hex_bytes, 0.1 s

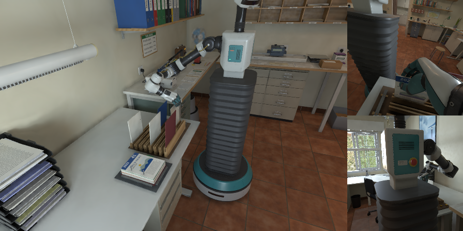R -1 616 1224, 34 86 37, 87 -14 -48, 13, tips 15 33 124, 21 61 126, 4 61 125, -13 62 121, -28 63 109. Base. Camera 864, -2 51 86, 100 4 0

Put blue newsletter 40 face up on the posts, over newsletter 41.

800800800800800800EB280083C8008007C18008007C18058007CC80D7FC7C67FF800800800
